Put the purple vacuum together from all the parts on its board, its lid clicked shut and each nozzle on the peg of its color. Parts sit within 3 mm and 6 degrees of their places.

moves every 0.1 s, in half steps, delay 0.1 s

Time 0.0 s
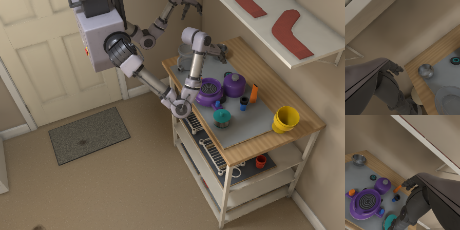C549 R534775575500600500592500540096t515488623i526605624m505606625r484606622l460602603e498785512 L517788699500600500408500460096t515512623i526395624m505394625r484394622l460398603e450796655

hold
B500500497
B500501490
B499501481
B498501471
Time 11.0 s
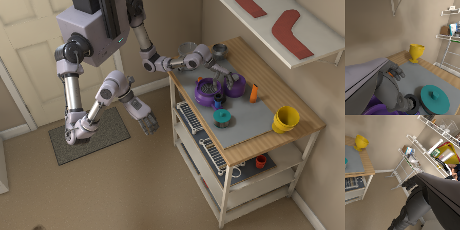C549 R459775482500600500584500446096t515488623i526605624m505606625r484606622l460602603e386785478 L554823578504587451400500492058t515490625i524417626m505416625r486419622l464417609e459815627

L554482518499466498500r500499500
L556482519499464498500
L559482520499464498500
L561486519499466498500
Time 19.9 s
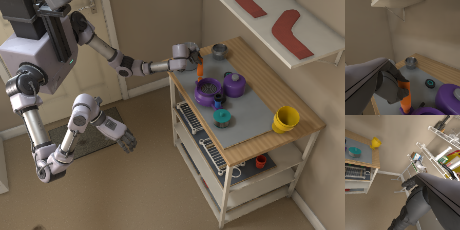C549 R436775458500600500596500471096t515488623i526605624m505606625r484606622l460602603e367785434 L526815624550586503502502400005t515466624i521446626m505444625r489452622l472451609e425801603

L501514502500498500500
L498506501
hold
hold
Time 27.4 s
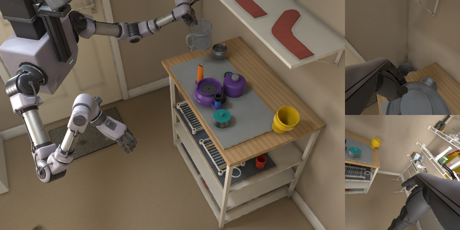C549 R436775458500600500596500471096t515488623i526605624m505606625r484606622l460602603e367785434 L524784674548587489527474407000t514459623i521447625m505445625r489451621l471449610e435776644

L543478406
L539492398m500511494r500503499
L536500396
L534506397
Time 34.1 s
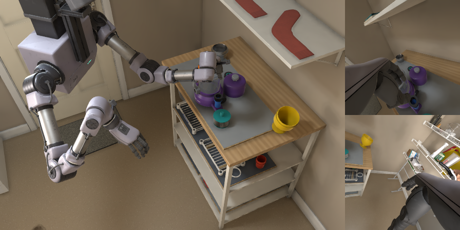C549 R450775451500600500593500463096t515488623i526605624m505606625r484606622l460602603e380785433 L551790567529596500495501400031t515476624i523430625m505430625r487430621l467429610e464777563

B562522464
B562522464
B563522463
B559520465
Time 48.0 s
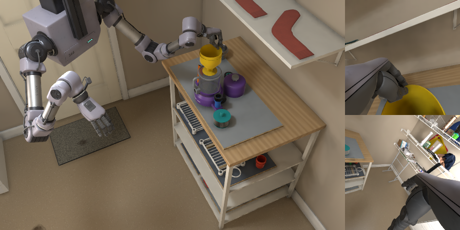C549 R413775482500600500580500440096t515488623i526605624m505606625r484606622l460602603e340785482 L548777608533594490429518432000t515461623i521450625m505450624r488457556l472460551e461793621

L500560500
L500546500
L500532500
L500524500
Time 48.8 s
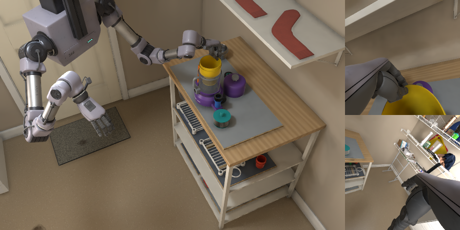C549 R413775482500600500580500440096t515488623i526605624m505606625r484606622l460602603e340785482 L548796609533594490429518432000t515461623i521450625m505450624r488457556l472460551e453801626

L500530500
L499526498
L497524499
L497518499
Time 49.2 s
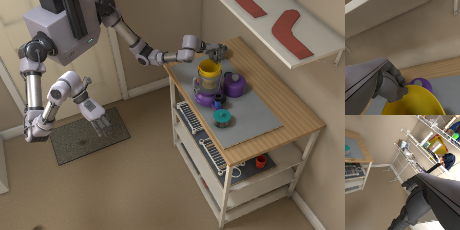C549 R413775482500600500580500440096t515488623i526605624m505606625r484606622l460602603e340785482 L548802608533594490429518432000t515461623i521450625m505450624r488457556l472460551e451803627

L499514498
L500508500
hold
Lt506474488i499515493m500509495
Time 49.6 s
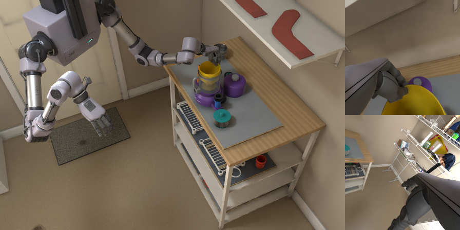C549 R413775482500600500580500440096t515488623i526605624m505606625r484606622l460602603e340785482 L548805608533594490429518432000t515461623i521449625m505450624r488457556l472460551e449804628

hold
Lt504480492i499512495m500507497
L500500500t501493498i500504499m500502499
Lt500501500i500499500m500499500
hold
L500496500m500499500
L500480500t500500499i500499500m500499500
L499462503500496500500t500502500i500497500m500497500
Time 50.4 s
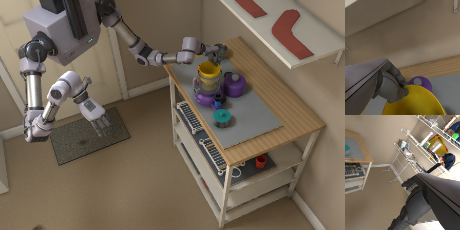C549 R413775482500600500580500440096t515488623i526605624m505606625r484606622l460602603e340785482 L548805608533594490429518432001t515464624i521448626m505448625r488457556l472460551e449804628

L498438514500486500500t501507500i501491500m500491500r500501503l500501502
L499428530498476501500t500510501i501489500m500488501r500502506l500501504
L506450557496470502500t500512501i501487500m500487501r500503507l500501504
L512484583495470503500t500511500i501488500m500488500r500501506l500501505
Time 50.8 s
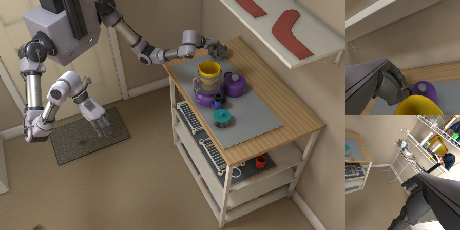C549 R413775482500600500580500440096t515488623i526605624m505606625r484606622l460602603e340785482 L548793612534594492436517425015t515470624i522440625m505440625r488459559l472461553e455799626

L515510599495474503500t500511500i501488500m500489500r500500504l500501504
L518526605496478502500t500511500i501488500m500489500r500500503l500501504
L519536602496482502500t500512500i501489500m500489500
L520544599497484504500t500512500i501489500m500489500
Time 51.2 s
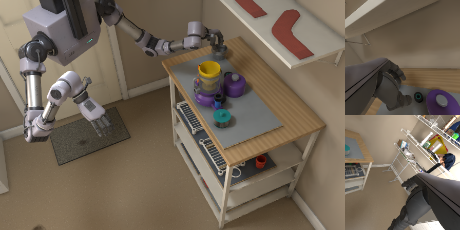C549 R413775482500600500580500440096t515488623i526605624m505606625r484606622l460602603e340785482 L550793629534594495450513415040t515481624i523427625m505427625r489460565l473462558e460797641

L519548593496484502500t500512500i501489500m500489500
L517552594496484502500t500511500i501489500m500489500
L515554590496484502500t500511500i501489500m500489500
L515560590496484502500t500511500i501490500m500489500
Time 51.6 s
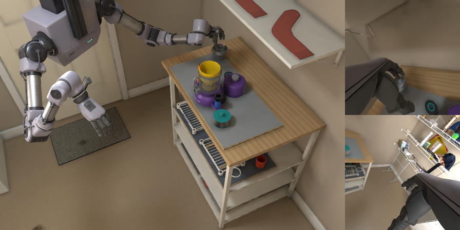C549 R413775482500600500580500440096t515488623i526605624m505606625r484606622l460602603e340785482 L555804653532595497462510408073t515498624i524410626m505411625r489460566l473462559e460794660

L514562589496484502500t500511499i501493501m500489500
L512564588496484502500i501491499m500490500
L513568585496484502500
L510568580496484502500
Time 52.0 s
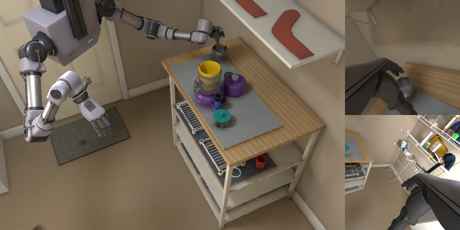C549 R413775482500600500580500440096t515488623i526605624m505606625r484606622l460602603e340785482 L558817673531595498474506404096t515511623i526398625m505396626r489460566l473462559e459790671

L510566575496484502500
L508560567496486502500
L508548552498488501500
L505532533500492500500
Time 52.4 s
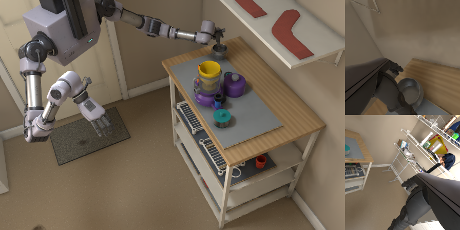C549 R413775482500600500580500440096t515488623i526605624m505606625r484606622l460602603e340785482 L561832689529596498485503401096t515512623i526394624m505394626r489460566l473462559e460788672

L503516514500496500500
hold
hold
hold
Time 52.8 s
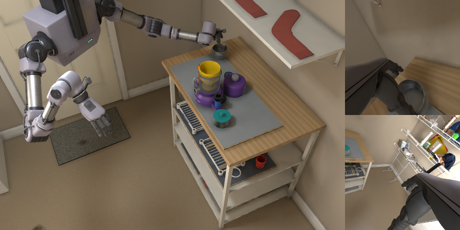C549 R413775482500600500580500440096t515488623i526605624m505606625r484606622l460602603e340785482 L561836694529596499489502401096t515512623i526394624m505394626r489460566l473462559e462788670

hold
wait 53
L500504500
L500522500
L500540500
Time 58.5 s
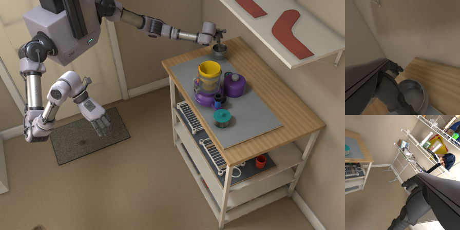C549 R413775482500600500580500440096t515488623i526605624m505606625r484606622l460602603e340785482 L561837694529596499489502401096t515512623i526394624m505394626r489460566l473462559e462788670

L499546498
L500540500
L500524500
hold
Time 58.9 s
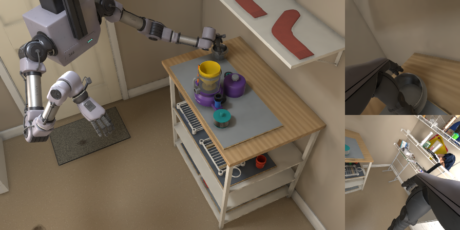C549 R413775482500600500580500440096t515488623i526605624m505606625r484606622l460602603e340785482 L561846694529596499489502401096t515512623i526394624m505394626r489460566l473462559e463789665

hold
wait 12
Lt500494502i500505502m500501500
L500498500t500490501i499508501m500505499
Lt500491501m500508500
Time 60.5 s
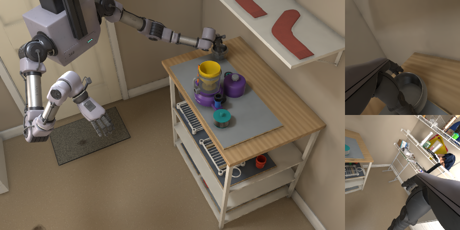C549 R413775482500600500580500440096t515488623i526605624m505606625r484606622l460602603e340785482 L561846694529596499489502401096t515510624i526397625m505394626r489460566l473462559e463789664

Lt500499500i500504500m500505500
Lt500502500i500498500m500505500
Lt500489502i500504501m500503500r500500499
Lt501479502i499509501m500507500r500500497l500500497
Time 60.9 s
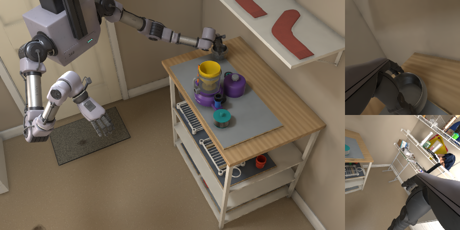C549 R413775482500600500580500440096t515488623i526605624m505606625r484606622l460602603e340785482 L561846694529596499489502401092t515508624i525400625m505401625r489460566l473462559e463789664

L500498500t501473501i499513501m500511500
L500482496500502500500t501476501i499512502m500513501r500500497
L497464486500504500500i499514502r500500497l500500498
L492446466500508500500t501478501l500500498
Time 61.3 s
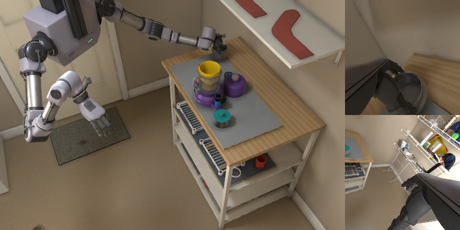C549 R413775482500600500580500440096t515488623i526605624m505606625r484606622l460602603e340785482 L561844693529596499488502401087t514503625i525401625m505401625r489460563l473462557e462789665

L486434444500512500500m500512500r500500497l500500498
L483428428500516500500
L484424421498520501500r500499497l500499498
L486422422498522501500
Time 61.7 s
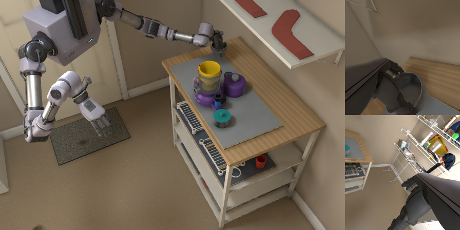C549 R413775482500600500580500440096t515488623i526605624m505606625r484606622l460602603e340785482 L558829680529595496478503402087t514503625i525401625m505401625r489460559l473462554e457791672

L488420421498524501500
L492422424500528500500t502477501r500499499l500499498
L495420422500532500500
L498420423499532503500
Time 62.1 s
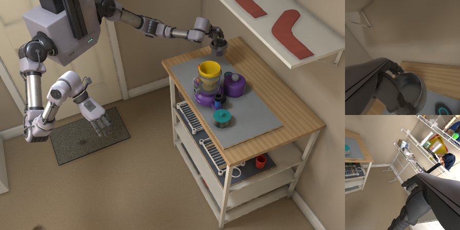C549 R413775482500600500580500440096t515488623i526605624m505606625r484606622l460602603e340785482 L555812663528596491460503409087t514503624i525402625m505401625r488459557l472461552e457790673

L499416420498536501500r500499499l500499499
L500418422500538500500
L500420422500536500500
L495426418498534501500
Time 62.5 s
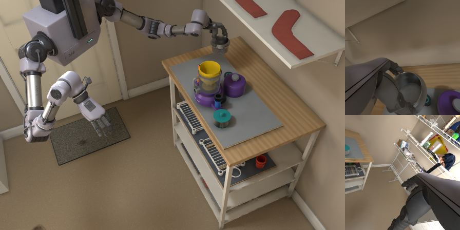C549 R413775482500600500580500440096t515488623i526605624m505606625r484606622l460602603e340785482 L555797648525596484440503420087t514503625i525402625m505401625r488458556l472460551e461789668

L489434414498530501500
L480450409500522500500
L471464405500514500500
L460484399500504500500
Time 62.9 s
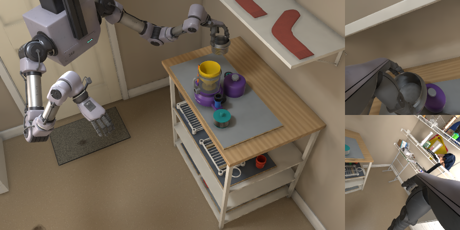C549 R413775482500600500580500440096t515488623i526605624m505606625r484606622l460602603e340785482 L552782629520596479424502435087t515503625i525402625m505402625r488457556l472460551e466789652

L452500403500496500500
L448512407500490500500
L453516418500488500500
L468524444
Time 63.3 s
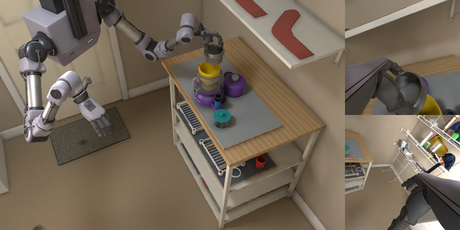C549 R413775482500600500580500440096t515488623i526605624m505606625r484606622l460602603e340785482 L541782606521596480425503434087t515503625i525402625m505402625r488457556l472460551e461794626

L481526467498496501500
L492516488
hold
hold
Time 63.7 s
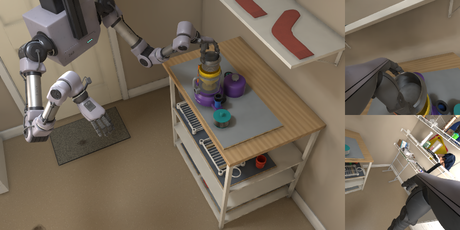C549 R413775482500600500580500440096t515488623i526605624m505606625r484606622l460602603e340785482 L537786600522596480427502431087t515503625i525402625m505402625r488457556l472460551e455797617

hold
L500500500
L499502498504500503500
L498504496509500505500
L500508496509500505500
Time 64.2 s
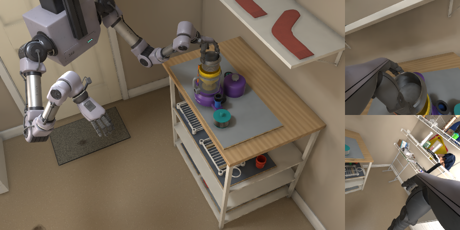C549 R413775482500600500580500440096t515488623i526605624m505606625r484606622l460602603e340785482 L537786600521596481427502431087t515503625i525402625m505402625r488457556l472460551e455797616

L501516497
L500524500
L500530500
L499532498
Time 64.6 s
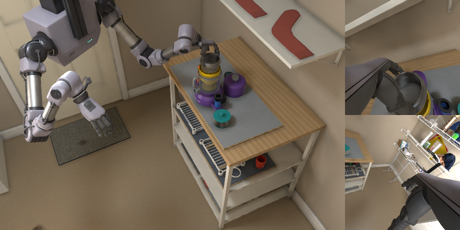C549 R413775482500600500580500440096t515488623i526605624m505606625r484606622l460602603e340785482 L537789600519597485427503431087t515503625i525402625m505402625r488457556l472460551e454797615

L499530498
L500530500
L501526502
L501522502
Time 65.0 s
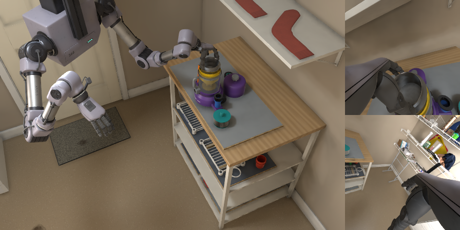C549 R413775482500600500580500440096t515488623i526605624m505606625r484606622l460602603e340785482 L537795599519597485427503431087t515503625i525402625m505402625r488457556l472460551e451800617

L500516500
L500510500
hold
hold
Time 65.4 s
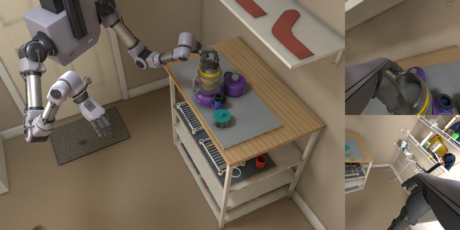C549 R413775482500600500580500440096t515488623i526605624m505606625r484606622l460602603e340785482 L537800599519597485427503431087t515503625i525402625m505402625r488457556l472460551e449802618

Lt501483501i499510501m500508500
L500500500t500494501i500503501m500503500
Lt500501500i500499500m500499500
L500496500
L500484500i500499500m500499500
L500470500t500500501i500499500m500499500
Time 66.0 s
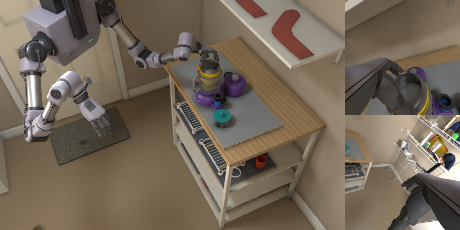C549 R413775482500600500580500440096t515488623i526605624m505606625r484606622l460602603e340785482 L537800600519597485427503431091t514506624i525400625m505400625r488457556l472460551e449801618

L502464499t500502500i500497500m500497500
L500466500t501506498i500496499m500494500r500501503l500501502
L500480500t501506498i500496499r500502506l501502505
Lr500502506l501502506
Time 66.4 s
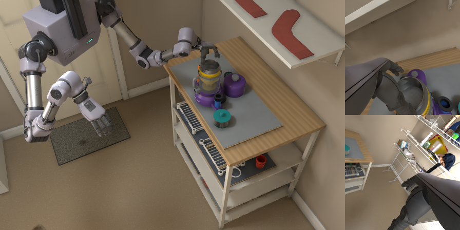C549 R413775482500600500580500440096t515488623i526605624m505606625r484606622l460602603e340785482 L537793600519597485427503431096t514508624i526397625m505397625r488458557l472460551e452799616

L500500500t500502500r500501506l500502505
Lr500500504l500501504
Lr500500503
hold
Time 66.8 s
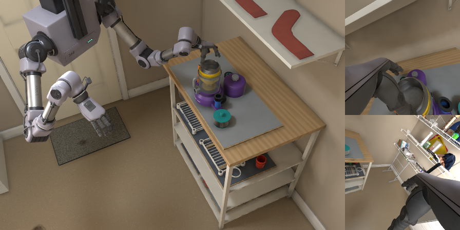C549 R413775482500600500580500440096t515488623i526605624m505606625r484606622l460602603e340785482 L537792600519597485427503431096t515513623i526394624m505394625r489460564l473463558e453798616

L501498497t500498501i500504501m500502500l500500501
L504492485497500499500t500495501i499508501m500505500
L508484467496500497500t500492501i499510501m500508500
L517484443493500495500t500491501i499510500m500510500
L524492421492498493500t500490500i499510500m500511500
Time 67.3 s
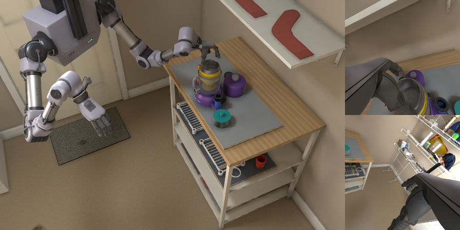C549 R413775482500600500580500440096t515488623i526605624m505606625r484606622l460602603e340785482 L538791596520597483427503431091t515507624i525403626m505399625r489460566l473463560e453797613

L528508411491496491500t500490500i499510500m500511500
L527526409489496492500t500489500i499510500m500511500
L525548414489498492500t500489500i499510500m500510500
L522564422489500492500t500489500i500504500m500505500
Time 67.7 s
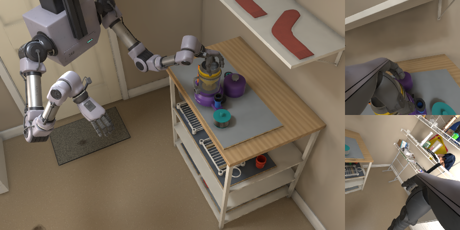C549 R413775482500600500580500440096t515488623i526605624m505606625r484606622l460602603e340785482 L543792577525594477429502430065t515494624i524416626m505413625r489460566l473463560e452791601

L519578435488500490500t500497500i500504500m500505500
L517586443488500490500t500497500m500504500
L513592454489502492500m500502500
L511596459489502492500t500491499i500505499m500504499r500500498l500500498
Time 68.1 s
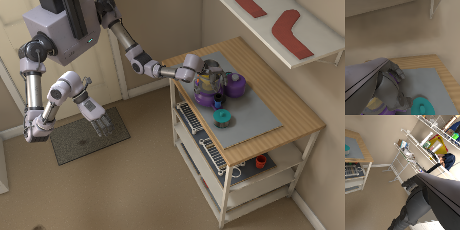C549 R413775482500600500580500440096t515488623i526605624m505606625r484606622l460602603e340785482 L548808562531590470429501429050t515486625i523422626m505421625r489460566l473463560e448791596

L510592466491502491500t500499500i500501500m500501500r500500501l500499500
L510586471492504493500i500499500r500500501l500500501
L506566481493502495500t500503500l500500501
L504546489494502496500
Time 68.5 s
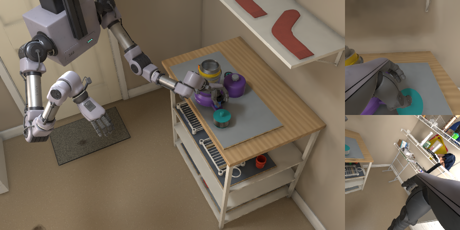C549 R413775482500600500580500440096t515488623i526605624m505606625r484606622l460602603e340785482 L550827553535587464428500431044t515483624i523424625m505423625r489460566l473462559e446792596

L503522496
hold
L501500502
hold
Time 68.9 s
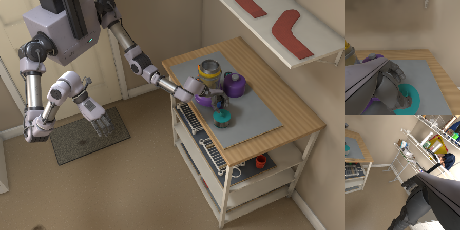C549 R413775482500600500580500440096t515488623i526605624m505606625r484606622l460602603e340785482 L551833552536585461427500432046t515484624i523423625m505423625r489460566l473462560e446793596

hold
hold
L500520500t500496500i500503500m500504500
L500540500t500495500i500505500m500505500
L500548500t500495500m500505500
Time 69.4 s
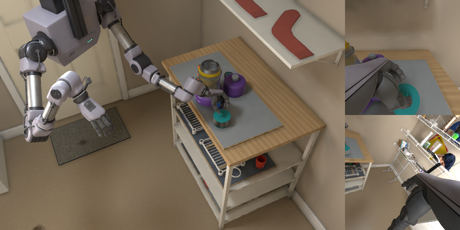C549 R413775482500600500580500440096t515488623i526605624m505606625r484606622l460602603e340785482 L551834552536585461427500432045t515483624i523423625m505423625r489460566l473462560e446793597

L500540500t500496500i500505500m500505500
L500524500t500496500i500505500m500505500
Li500505500m500505500
Lt500496500i500505500m500505500
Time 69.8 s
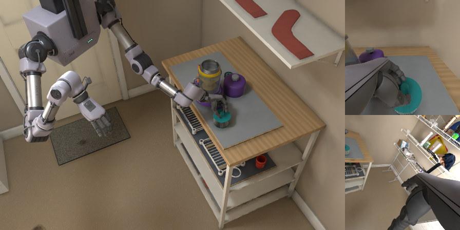C549 R413775482500600500580500440096t515488623i526605624m505606625r484606622l460602603e340785482 L551843552536585461427500432032t515477624i523430625m505430625r489460566l473462560e447792597

Lt500496500i500505500m500505500
Lt500496500i500505500m500505500
Lt500496500i500505500m500505500
Lt500496500i500505500m500505500
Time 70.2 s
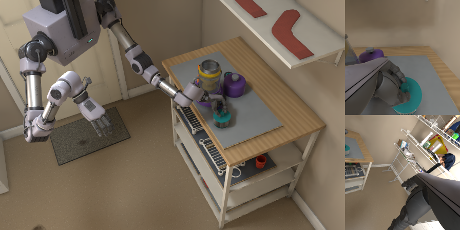C549 R413775482500600500580500440096t515488623i526605624m505606625r484606622l460602603e340785482 L551843552536585461427500432023t515474624i522435625m505436625r489460566l473462560e447792597

Lt500496500i499505500m500505500
Lt500497499i500502499m500502499
Lt501488497i500505498m500504497r500500498l500500498
Lt502480494i499508497m500508496r500500497
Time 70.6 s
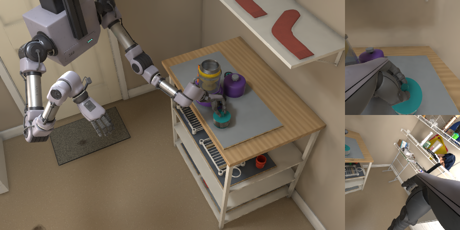C549 R413775482500600500580500440096t515488623i526605624m505606625r484606622l460602603e340785482 L551843552536585461427500432017t515472625i522440626m505440626r489460566l473462560e447792597

Lt502479493i499510497m500509496l500500497
L500498500t502479493i499512496m500510496r500500497
L500484500m500511496r500500497l500500498
L500464500l500500498
